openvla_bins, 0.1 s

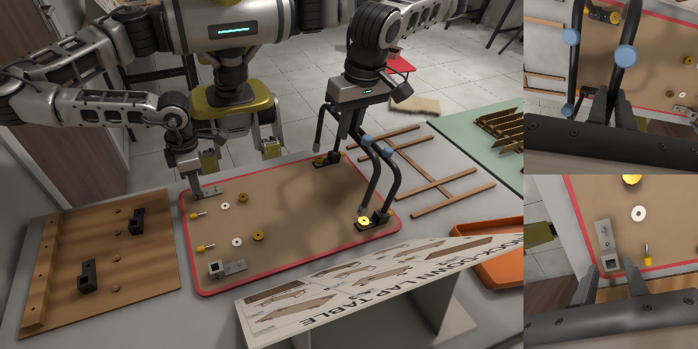R -167 19 712, 2 69 72, 33 68 -66, 37. L 182 -90 601, 2 69 72, -95 24 -21, 13. Base. Camera 591, -2 -69 -72

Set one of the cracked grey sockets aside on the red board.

128 130 130 128 128 128 87 128 128 128 128 128 128 0 128 128 128
